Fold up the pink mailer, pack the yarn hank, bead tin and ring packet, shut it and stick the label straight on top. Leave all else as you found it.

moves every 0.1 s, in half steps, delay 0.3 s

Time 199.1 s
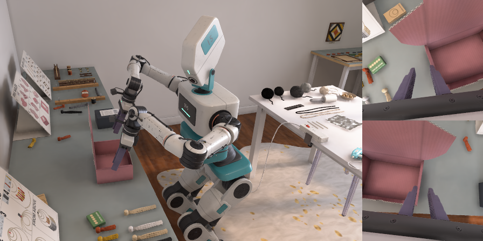C527 R427692598471595491468499595030e443631679 L435699519466594496502505600048e517652479

R537460542510492473500 L486508390490560478500
R514488516504496489500 L487506391490558478510
L489504410492548482500
L491504429491538486500
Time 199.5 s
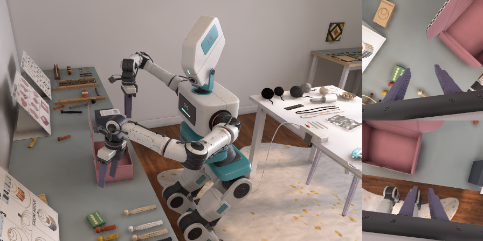C527 R439680611498600499461500592030e446629685 L432701494484599503548505588067e514652480

R500500500 L491502438492532488500
L492502444493528490500
L495502467493518494500
L497500488
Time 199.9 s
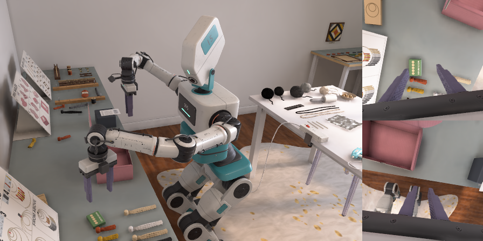C527 R439680611500600500461500592030e446629684 L429702475499600503575499566077e503649490

hold
hold
hold
hold
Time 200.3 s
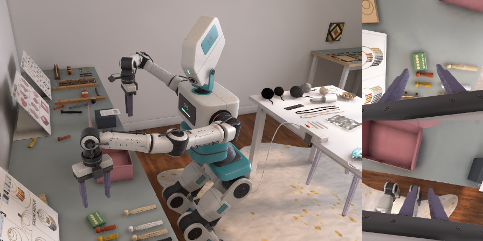C527 R439680611500600500461500592030e446629684 L429702472500600501578500562077e499649494

R501500502 L500498500
L502498499
hold
hold
R500500500 L500500500
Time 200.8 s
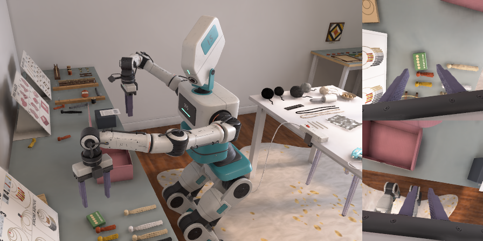C527 R439680611500600500461500592030e446629685 L429702472500600500578500562077e500648494

hold
L497526499
L489576496
R500500500 L489602494
L492594497
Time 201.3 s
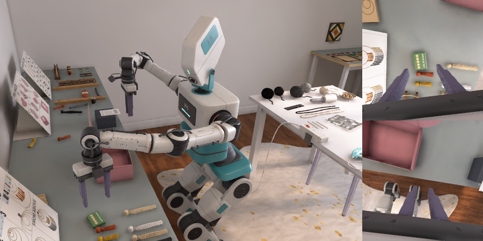C527 R439679611500600500461500592030e446629685 L429703472500600500578500562077e500649494

Re500500500 L497568499500500500500e501528497
L500544500
L500524500500500500460
L500510500500500500460
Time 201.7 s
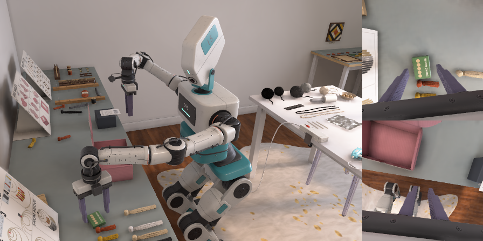C527 R439679611500600500461500592030e446629685 L427724471500600500578500562077e499659494

L500502500500500500460
hold
hold
hold
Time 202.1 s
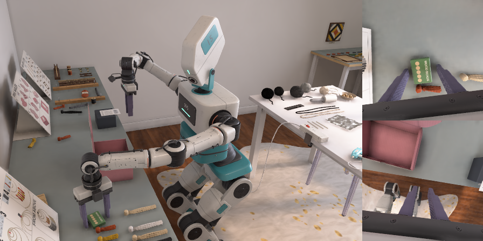C527 R439679611500600500461500592030e446629685 L427727472500600500578500562077e499660494

hold
L500500500500500500460
L500500500500500500490
L500500500500500500490
L500492500500500500490
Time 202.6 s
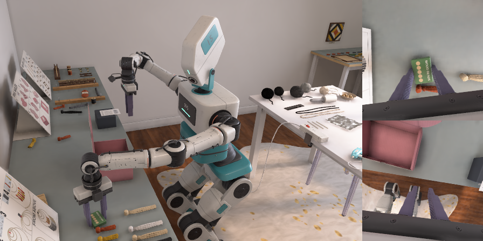C527 R439679611500600500461500592030e446629685 L427727472501600500578499562049e499660494

L500478500
L498450501
L500418500
L500398500
L500394500
L501420502
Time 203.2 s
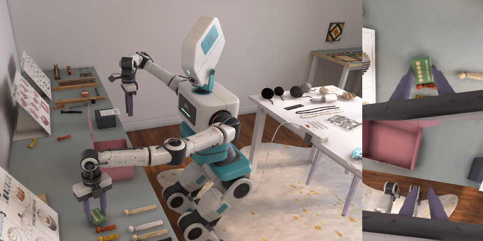C527 R439680611500600500461500592030e446629685 L427718472500600500578500562049e498655495

L501464502
hold
hold
L500500500
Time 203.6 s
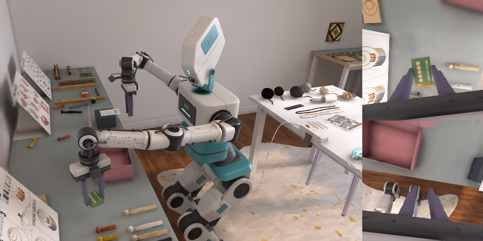C527 R439679612500600500461500592030e446629685 L427699472500600500578500562049e494646502

L503500512500502500500
L508500532500504500500
L513500542501506502500e543504445
L514498549503506501500e535500461
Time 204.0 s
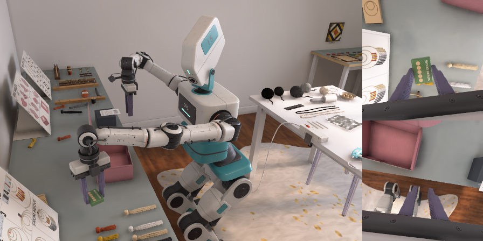C527 R439679611500600500461500592030e446629685 L427699472501600500578500562049e495646500

L515498550502506499500
L519500564502510499500
L526500594502514499500
L527498618502516499500
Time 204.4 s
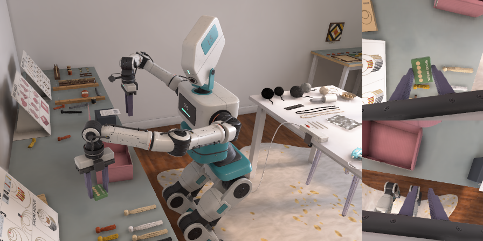C527 R439679611500600500461500592030e446629685 L430699482500600500581500559049e503647490

L519496626502518499500e495496504
L509496626502518499500
L497496625502518499500
L486498626501518497500
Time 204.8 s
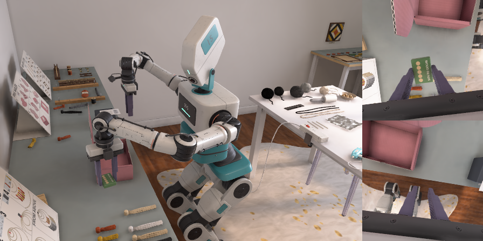C527 R439679611500600500461500592030e446629685 L435698503500600499587501549049e506648487

L477498626502518499500
L475506616501516502500e452494562
L479524592501514502500e461498554
L485546562
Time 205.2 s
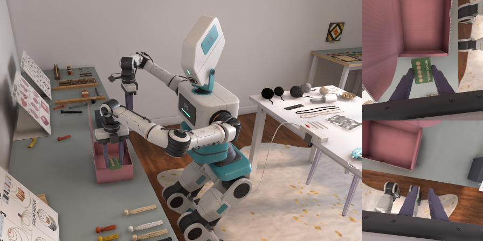C527 R439679611500600500461500592030e446629685 L434698535501600500594499535049e496648498

L494572529502504499500
L497586508
L499588503
L500576500
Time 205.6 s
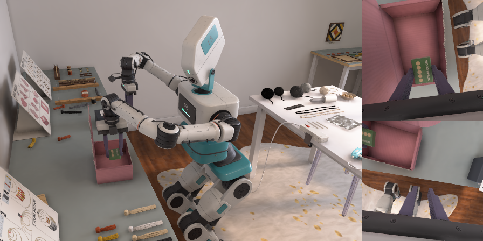C527 R439680611500600500461500592030e446629685 L431705549500600500596500529049e490651506

L499552498
L499528498501500502514
L500510500
hold
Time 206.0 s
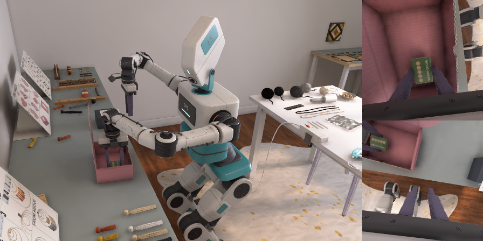C527 R439679611500600500461500592030e446629685 L430723550501600500596499528049e490660505

hold
hold
hold
hold
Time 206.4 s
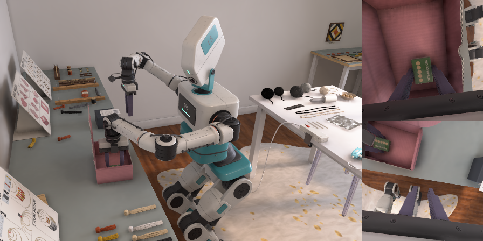C527 R439679611500600500461500592030e446629685 L430726550500600500596500528063e491661505

hold
L500448500e497468504
L502396499e498440505
L505384497498494501500
L514400493499486498500
L528426485500470500500
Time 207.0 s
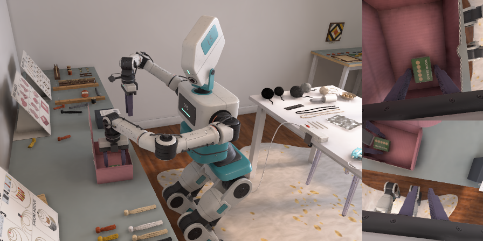C527 R439679611500600500461500592030e446629685 L430717550500600501596500528063e491654505

L544452475500454500500
L553466471499446498500e537480456
L556472469499442498500e547464454
L558476468502438499500e549464455
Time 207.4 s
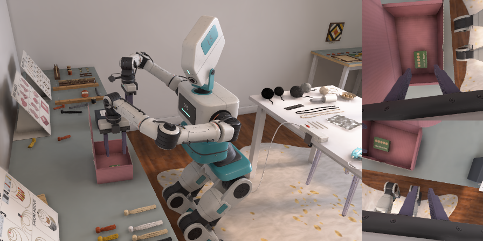C527 R439679611500600500461500592030e446629685 L435698547499600500590501544063e495647501

L560476467502438499500e548478457
L560476467501438497500e547484463
L558476468501438497500
L558476468499440498500
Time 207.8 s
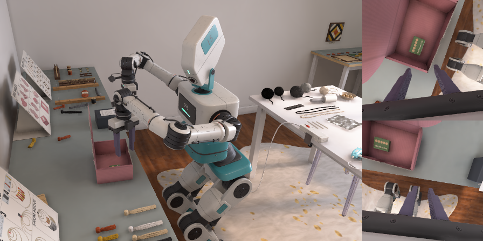C527 R439680611500600500461500592030e446629685 L449691539499600500556500583063e505640491

L558476468499440498500
L558476468501438497500
L560476467502438499500
L558476468502440499500e559486475
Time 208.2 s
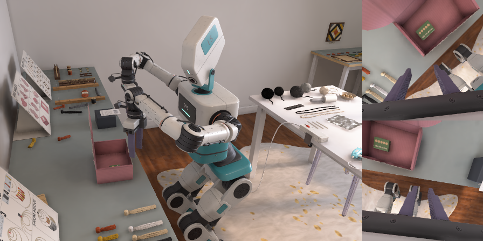C527 R439679611500600500461500592030e446629685 L461686533499600500517500598063e516637483

L555478472501444497500e553484482
L534486482499466498500
L510496493499488498500
L500500500
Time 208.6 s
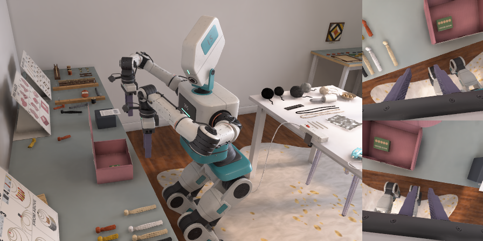C527 R439679611500600500461500592030e446629685 L475680525499600501466499594063e530635477

hold
hold
B501500494
B502500485
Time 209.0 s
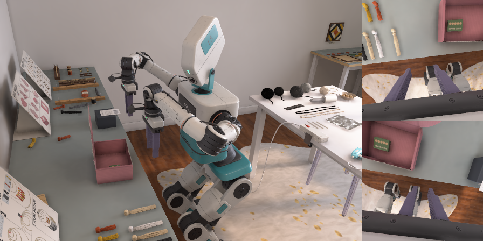C527 R439680611500600500461500592030e446629685 L476679524500600500461500592063e531634476

B504500474
L498500501 B506500464
B507500454
R499500503500502500500 B508499446
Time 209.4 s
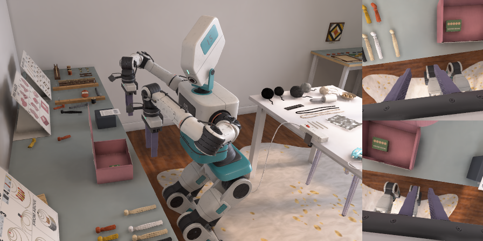C527 R439679616500600500465500594030e449629689 L472679527500600500465500594063e524634477

L501500502500502500500 B509499439
L499500503 B510499433
B510500428
B511500425
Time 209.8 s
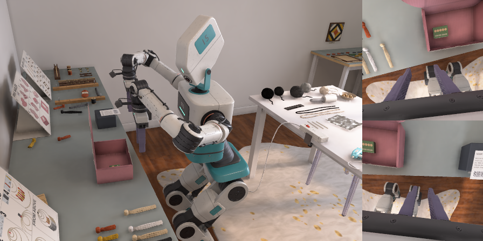C527 R439679632500600500481500598030e460629703 L457679539500600500481500598063e500634481

B512499424
B512499424
R501502502 B511499425
B510499428
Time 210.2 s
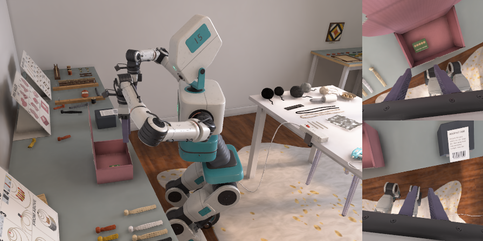C527 R443679655500600500504500600030e480629718 L439679560500600500505500600063e467634494

B510499433
B509500439
R499500498 B508500446
B507500454
